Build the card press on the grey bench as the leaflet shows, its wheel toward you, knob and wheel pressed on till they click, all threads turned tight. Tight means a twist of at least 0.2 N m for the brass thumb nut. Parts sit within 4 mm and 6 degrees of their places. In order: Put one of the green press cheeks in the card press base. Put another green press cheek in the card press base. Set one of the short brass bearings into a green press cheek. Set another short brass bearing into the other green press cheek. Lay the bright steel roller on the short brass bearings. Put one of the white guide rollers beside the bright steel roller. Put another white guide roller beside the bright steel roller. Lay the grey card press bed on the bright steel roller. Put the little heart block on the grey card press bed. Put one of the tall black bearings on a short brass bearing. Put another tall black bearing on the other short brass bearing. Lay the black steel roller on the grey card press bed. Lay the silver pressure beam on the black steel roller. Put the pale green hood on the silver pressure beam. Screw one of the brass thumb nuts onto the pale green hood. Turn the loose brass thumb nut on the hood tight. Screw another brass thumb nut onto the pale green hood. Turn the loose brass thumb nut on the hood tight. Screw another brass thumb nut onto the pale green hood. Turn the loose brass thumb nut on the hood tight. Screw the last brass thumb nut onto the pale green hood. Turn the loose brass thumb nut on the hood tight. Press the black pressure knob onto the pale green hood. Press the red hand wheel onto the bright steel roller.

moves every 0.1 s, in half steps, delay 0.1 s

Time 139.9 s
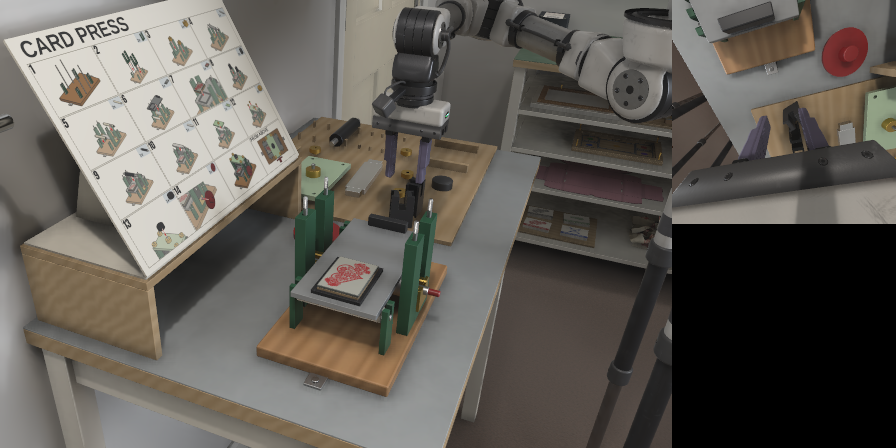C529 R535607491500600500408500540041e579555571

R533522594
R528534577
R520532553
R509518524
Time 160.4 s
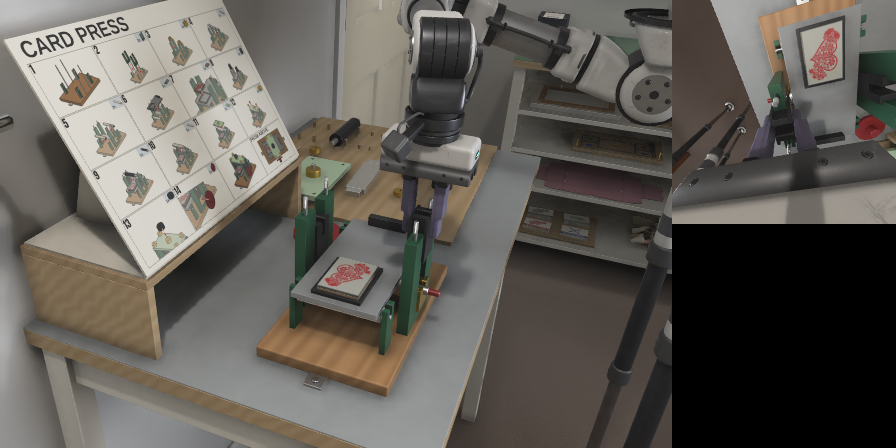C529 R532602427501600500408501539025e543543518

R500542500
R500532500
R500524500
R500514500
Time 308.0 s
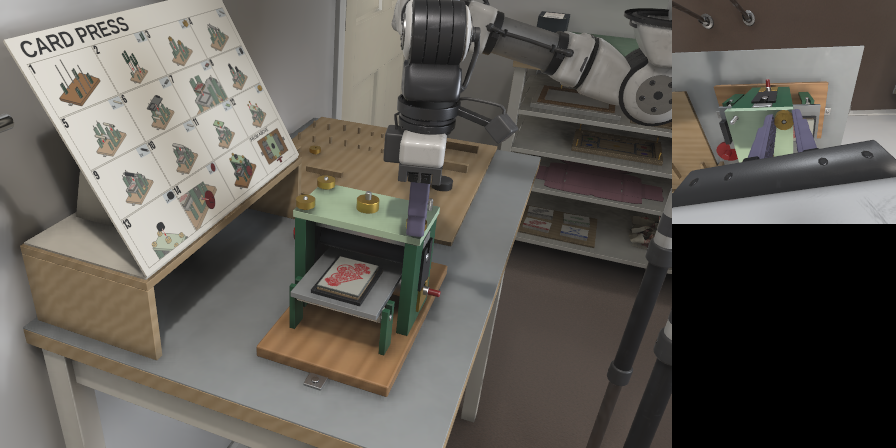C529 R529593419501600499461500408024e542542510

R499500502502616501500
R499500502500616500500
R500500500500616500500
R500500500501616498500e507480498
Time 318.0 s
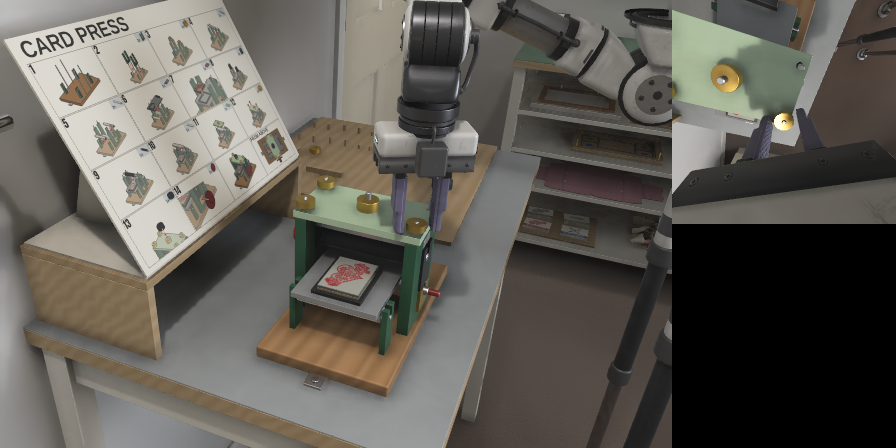C529 R529593419501600499599499511035e545532510

R500500500499406502500e489532502
R500502500499386502500
R500500500500386500500
R500500500500384500500
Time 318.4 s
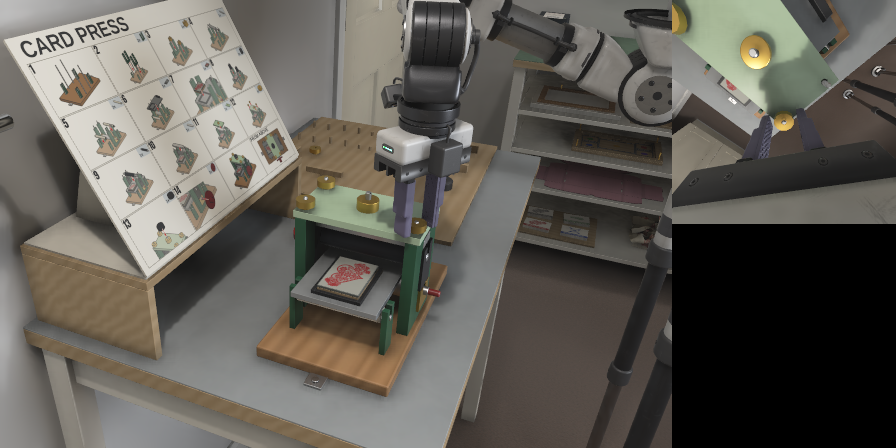C529 R529593419501600500566500575035e543538510

R500500500500384500500
R500500500499384502500
R500500500499384502500
R500500500500384500500
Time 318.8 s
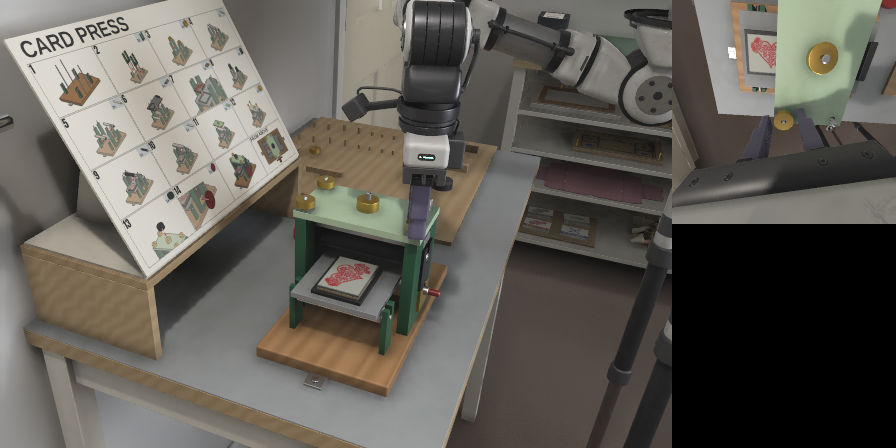C529 R529593419501600500488500599035e542544510

R500500500500384500500e492530497
R500500500500384500500
R500502500500384500500
R500500500500384500500
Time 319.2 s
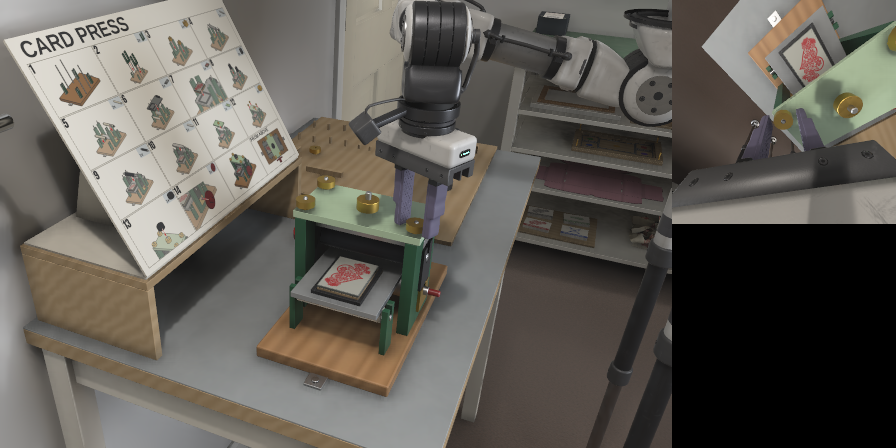C529 R529593419501600500418501558035e540549509

R500500500498384499500e501494503
R500500500498386499500
R500500500499386502500
R501500498499384502500
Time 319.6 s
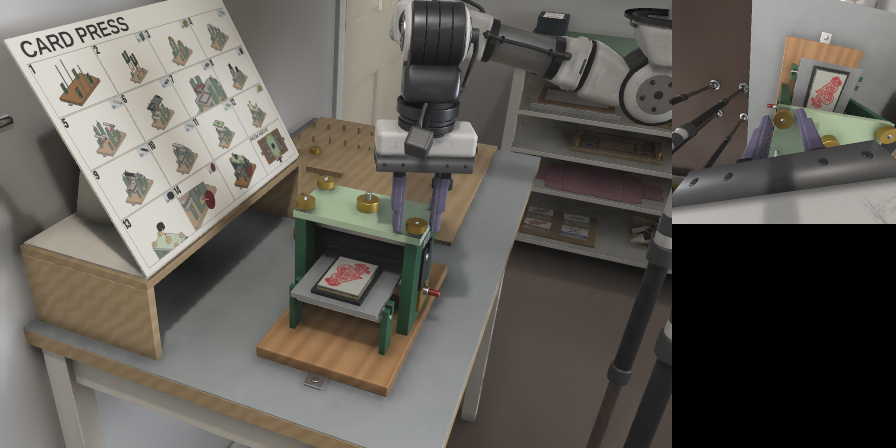C529 R529593419501600500402501479035e540549509

R500500500500384500500e501496498
R500500500500384500500e503486503
R500500500500384500500
R500500500500384500500
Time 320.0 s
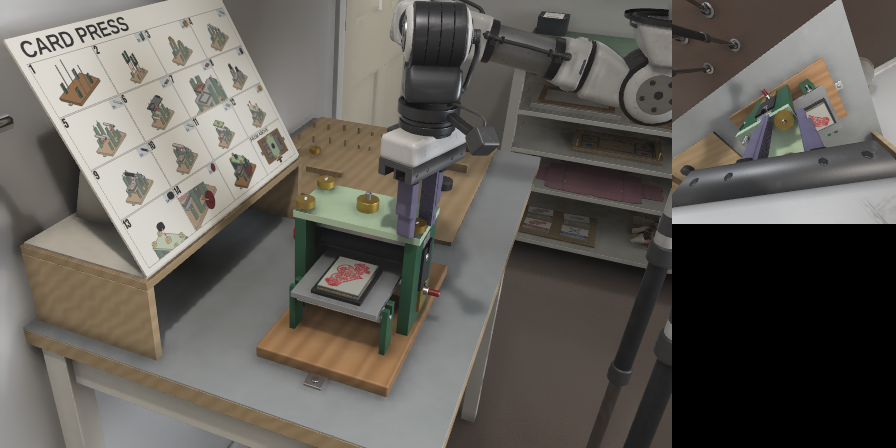C529 R529593419501600500451500413035e540549509

R500500500500384500500e501496498
R500500500500384500500e503486503
R500500500500384500500
R500500500500384500500
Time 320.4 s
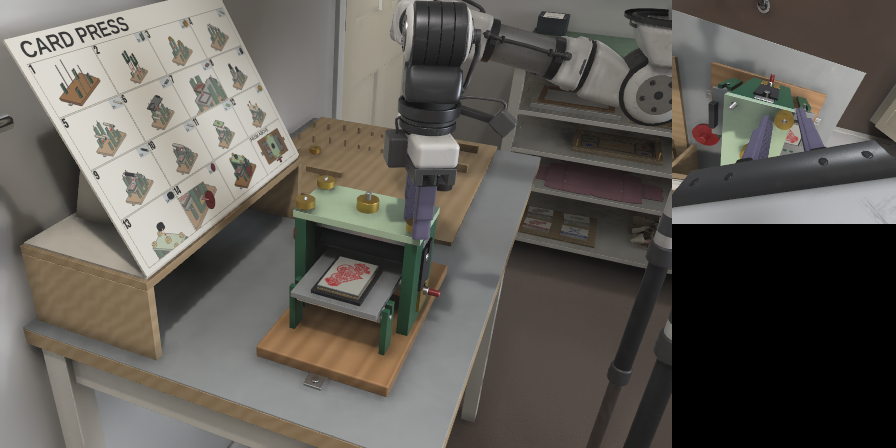C529 R529593419501600500532500405035e540549509

R500500500500384500500
R500500500500386500500
R500500500500392500500
R499500502500430500500
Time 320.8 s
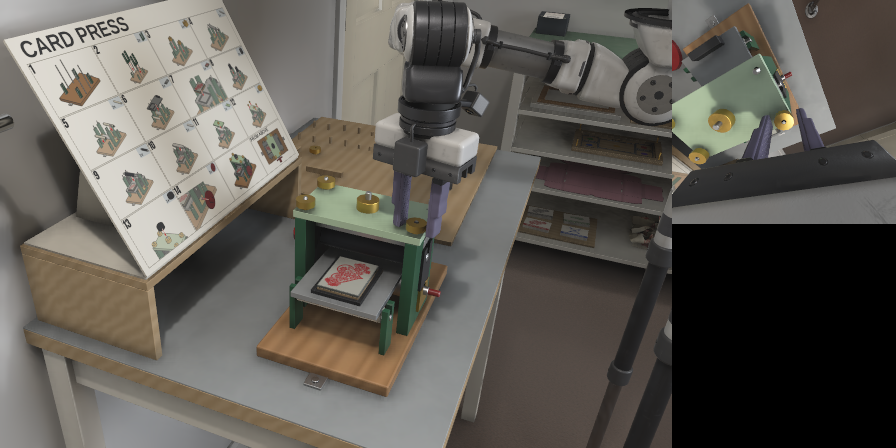C529 R529593419501600500591499458035e540552508

hold
R500500500
R500500500500500500477
hold
hold
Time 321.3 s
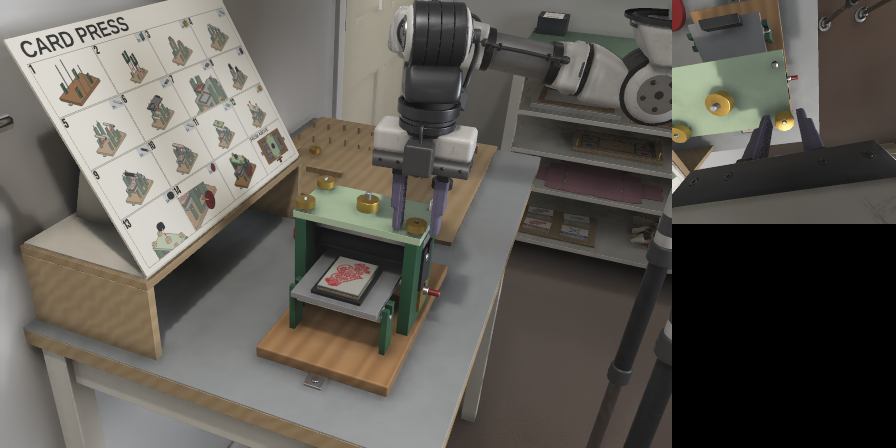C529 R529593420501600500595499470035e539553508

hold
hold
hold
R498500499500508500500
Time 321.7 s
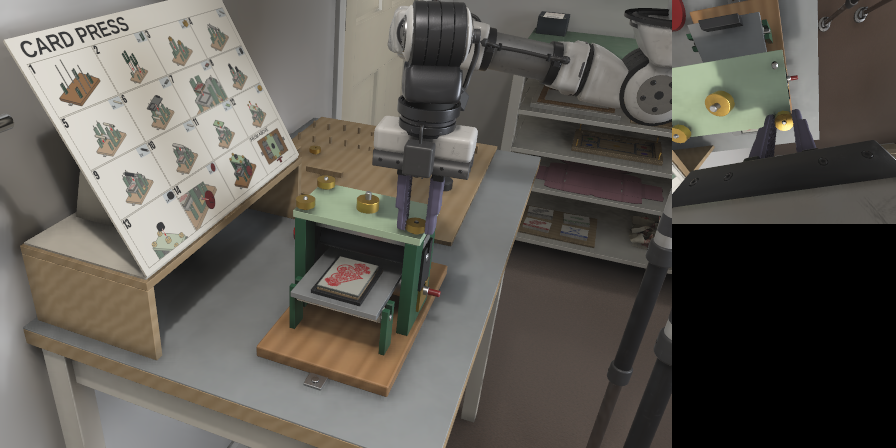C529 R529593420501600500595499470023e539553508

R498500499500546500500
R498500499500590500500
R498500499500612500500
R498500499500616500500
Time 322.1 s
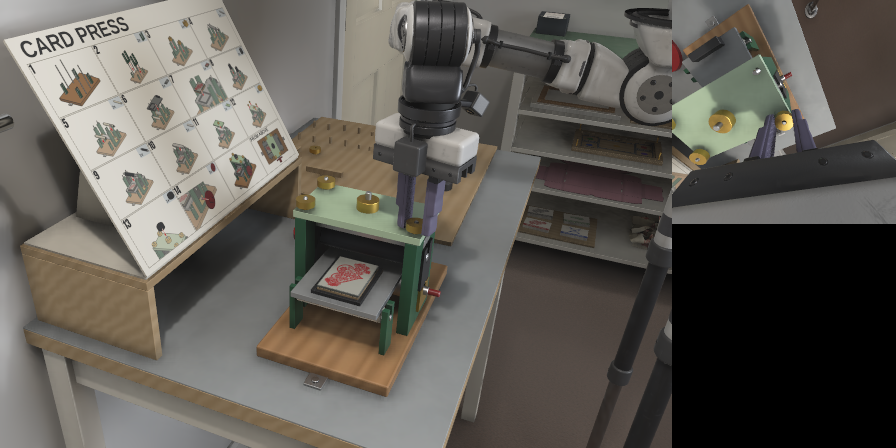C529 R530593419501600500567499426023e540550509

R498500499500618500500
R498500499500618500500
R497500501500618500500
R497500501501616498500
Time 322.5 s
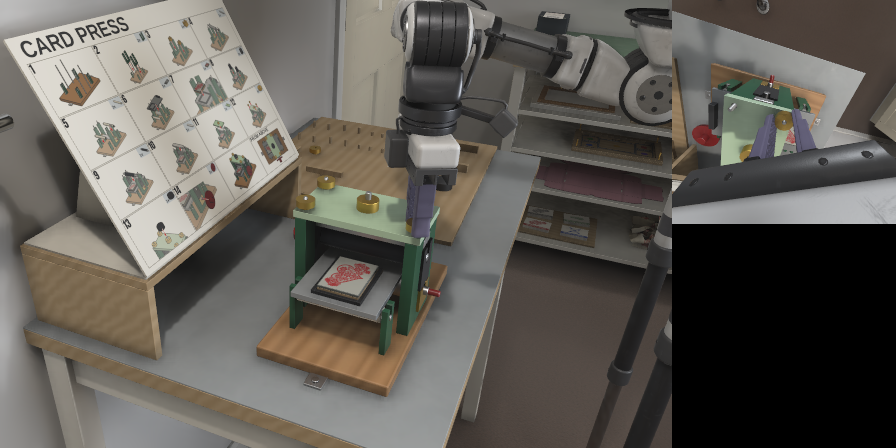C529 R530593419501600499490500400023e541546510

R497500501501616498500
R497500501500618500500
R497500501502618501500
R499500502502618501500
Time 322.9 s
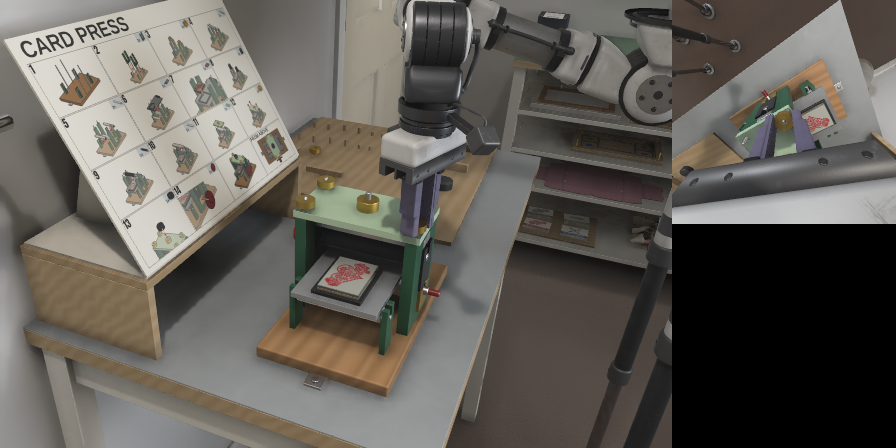C529 R530593419501600499420500440023e542541510

R499500504503618499500
R499500504503616499500
R499500504503616499500e506484500
R501500503503618499500e498506499
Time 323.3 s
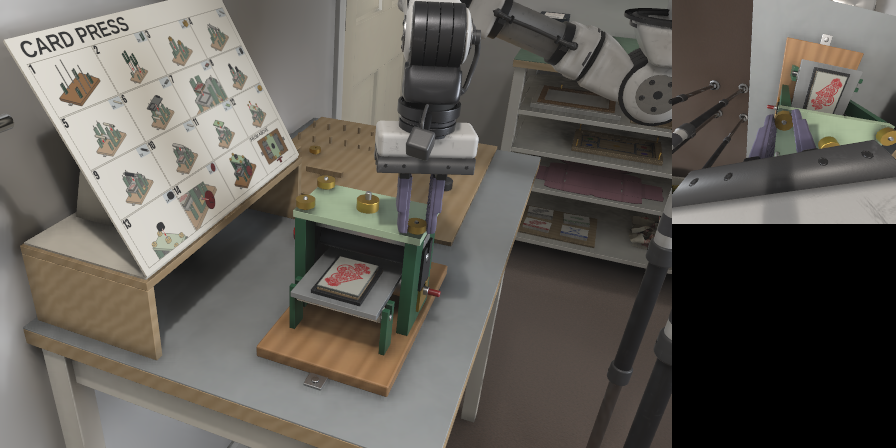C529 R529593419501600499402501519023e544536510

R501500503503618499500
R501500503501618498500e500500500
R501500503501618498500e499504502
R501500503501616498500
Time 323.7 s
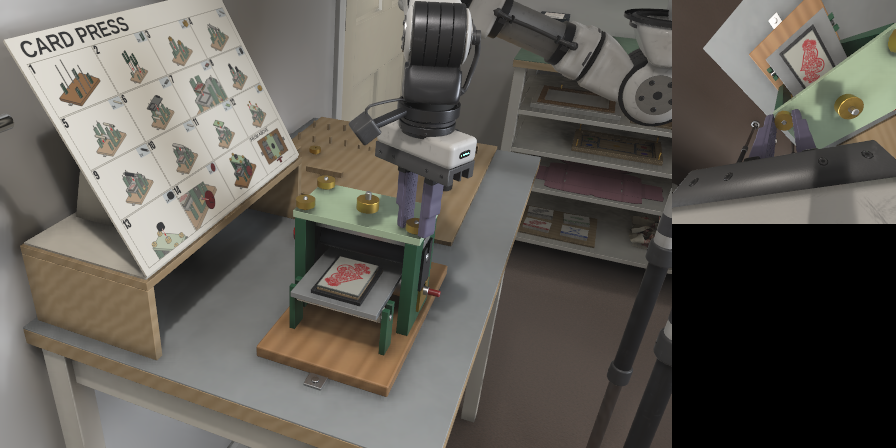C529 R529593419500600499449501586023e544536510

R501500503501616498500e498504499
R501500503501616498500e497506501
R502500501501616498500e500498500
R502500501501616498500e498504499
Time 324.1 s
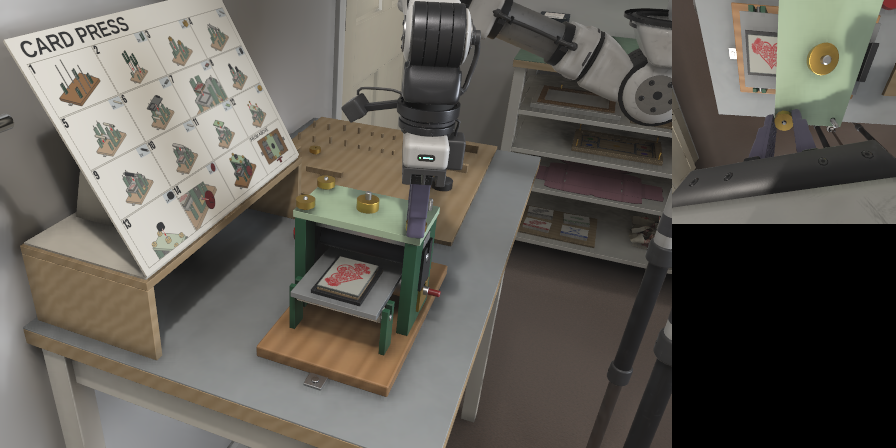C529 R529593419500600499530500595023e544536510

R502500501501616498500
R502500501501616498500
R502500501501616498500e510474497
R502500501501608498512
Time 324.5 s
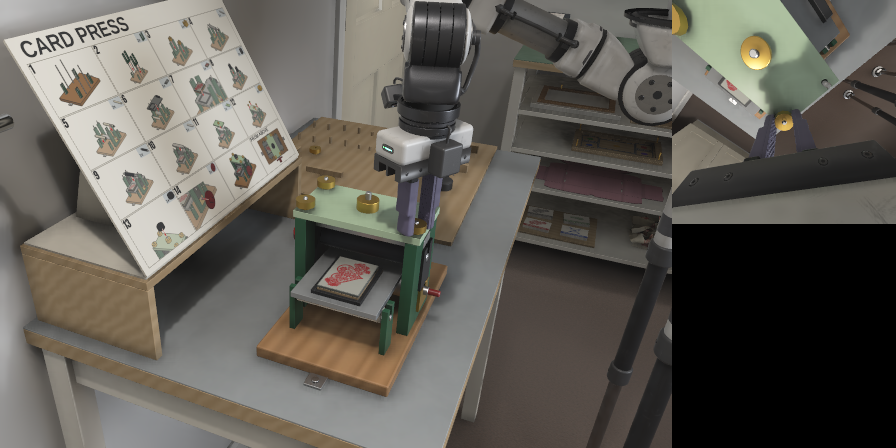C529 R529593420500600500591500542023e545533510

R501500498501570498500
R501500498501530498500
R500500500
hold
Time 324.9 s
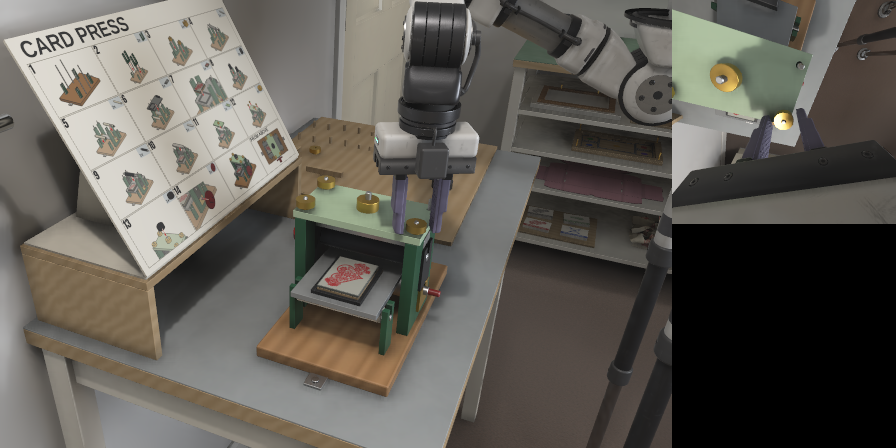C529 R529593419501600500599499510035e546530509

hold
hold
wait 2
R500500500500454500500
R500500500499406502500
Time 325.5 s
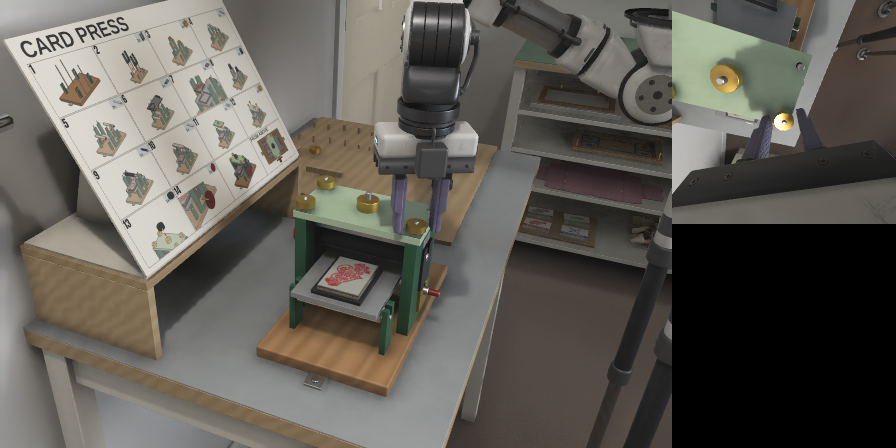C529 R529593419501600500598499522035e546531509

R500500500499386502500
R500500500500384500500
R500500500500384500500
R500500500500384500500e489534501
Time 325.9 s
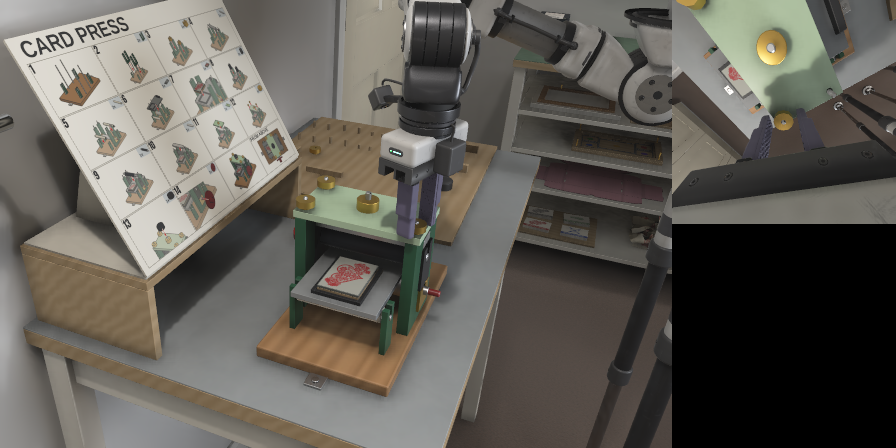C529 R529593419501600500549500587035e543537510

R500500500500384500500
R500500500500384500500
R500500500497384501500
R500500500497384501500
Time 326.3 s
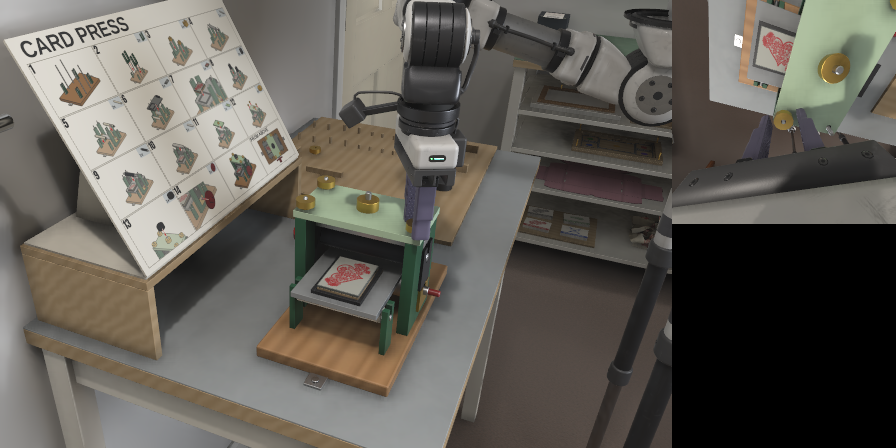C529 R529593419501600500468501595035e542543510

R500502500500386500500
R500500500500386500500
R500500500500384500500
R500500500499384502500e494526498
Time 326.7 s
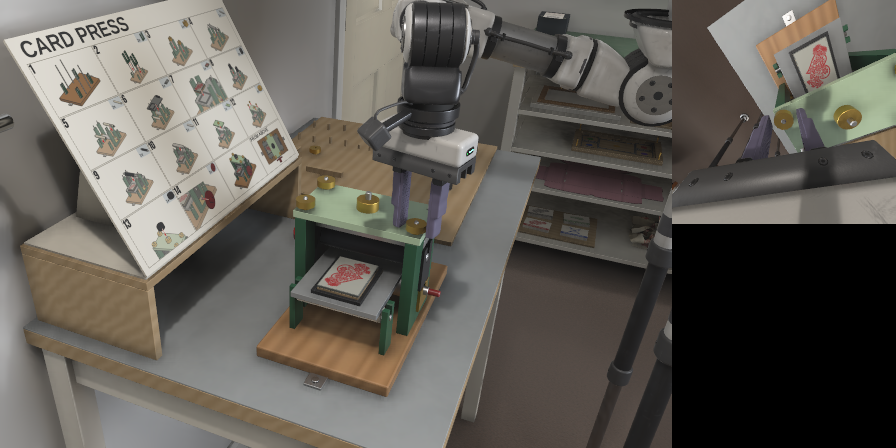C529 R529593420501600500408501540035e541548509

R501500498499384502500
R500500500500384500500e502492501
R500500500500384500500
R500500500500384500500
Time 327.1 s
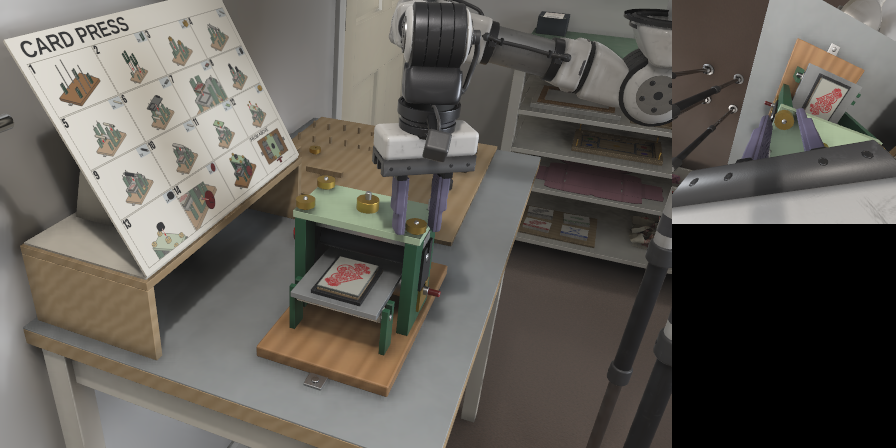C529 R529593420501600500409500459035e540549509

R500502500500384500500
R498500499500384500500e502490501
R500500500500384500500
R500498500500384500500
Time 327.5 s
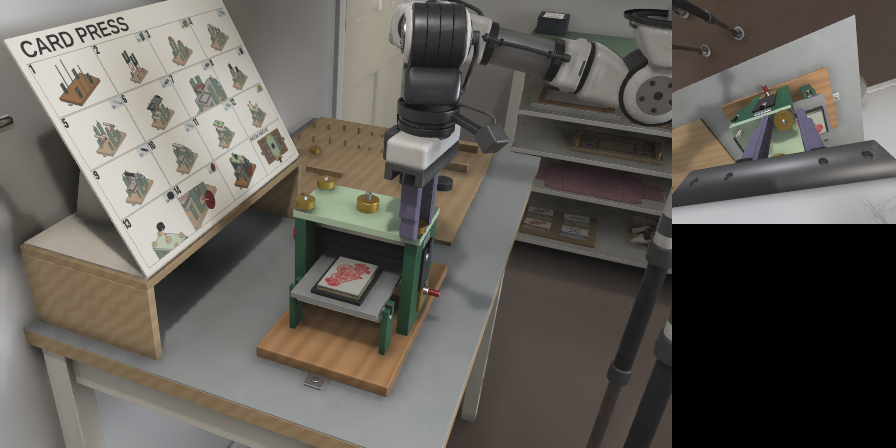C529 R529593419501600500470500405035e540549509

R500500500500384500500
R500500500498386499500e503486503
R502500501498386499500
R500500500499384502500
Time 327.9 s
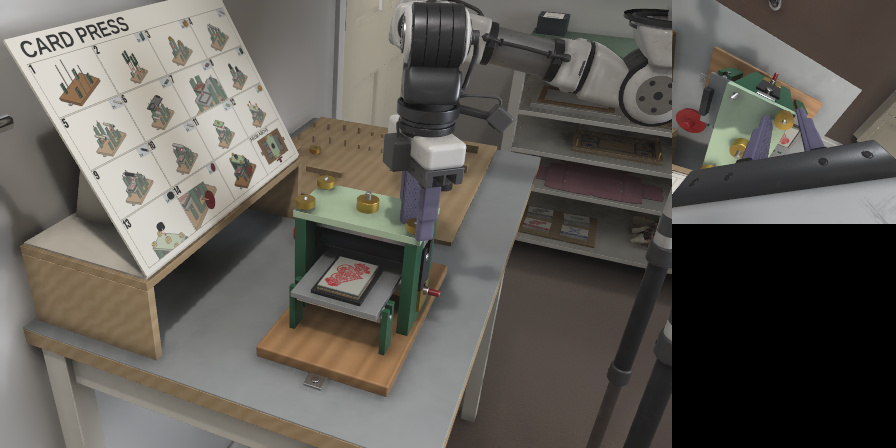C529 R529593420501600499550499413035e540549509

R500502500500384500500
R500500500500392500500
R500500500500430500500
R500500500
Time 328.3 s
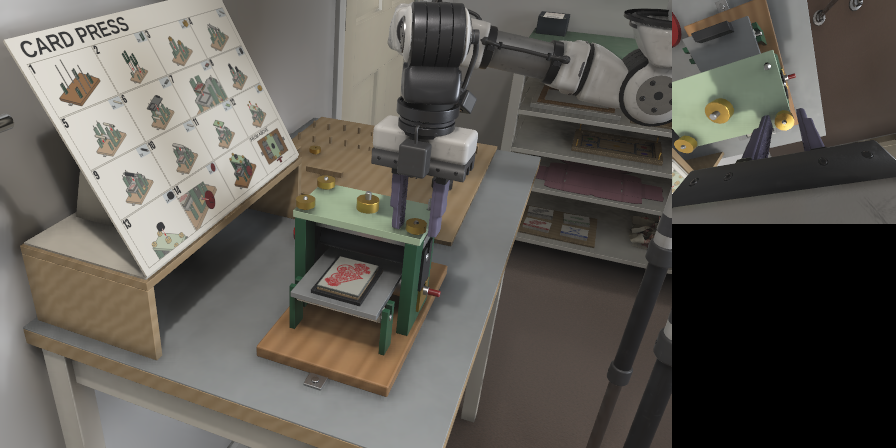C529 R529593419501600500595499467035e540552509

hold
R500500500500500500477
hold
hold
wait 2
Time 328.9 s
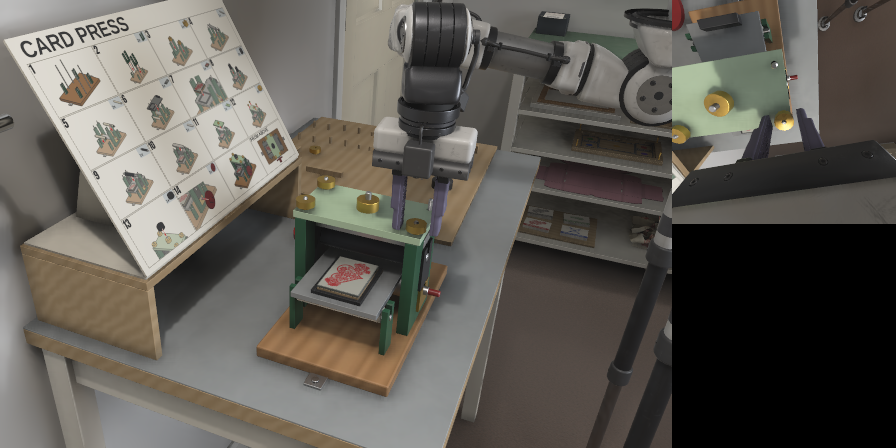C529 R529593419501600500595499469035e540552509

hold
hold
hold
R500500500500508500500
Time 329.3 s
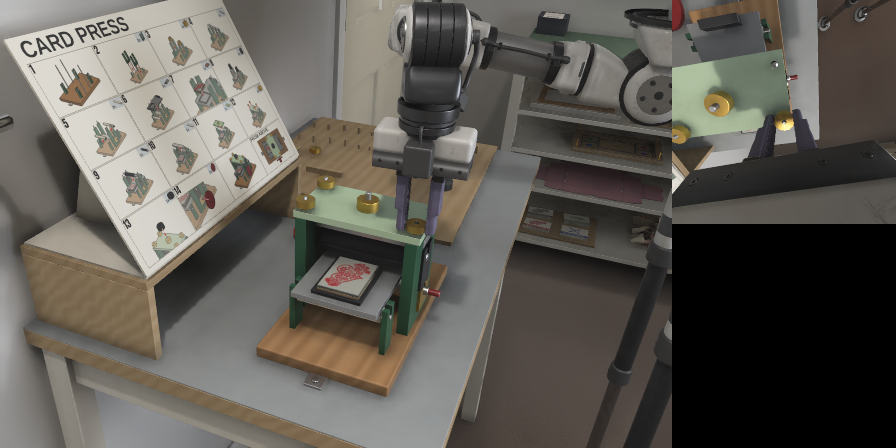C529 R529593419501600500595499469025e540552509

R500500500500544500500
R500500500500582500500
R500500500500602500500
R500500500500608500500
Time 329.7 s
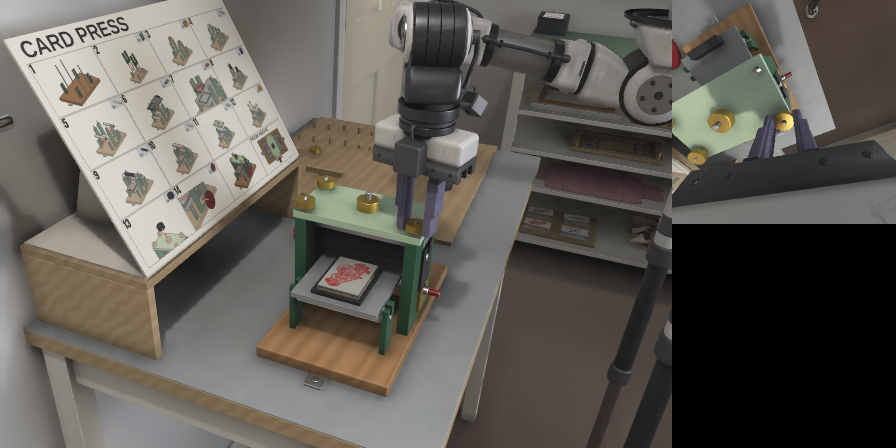C529 R529593419501600499570499428025e540550509

R500500500500608500500
R500500500501608498500
R500500500501608498500
R499500502500608500500
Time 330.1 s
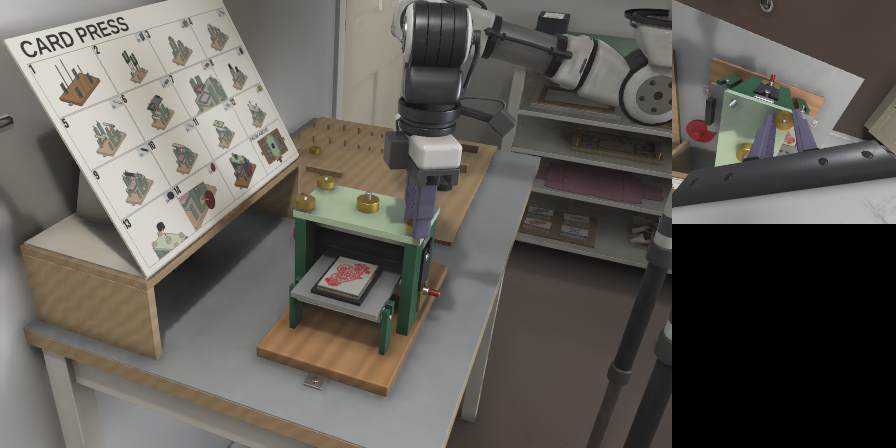C529 R530593419501600499499499400025e541546510

R499500502502608501500
R499500502502608501500
R499500502501606498500
R499500502501606498500
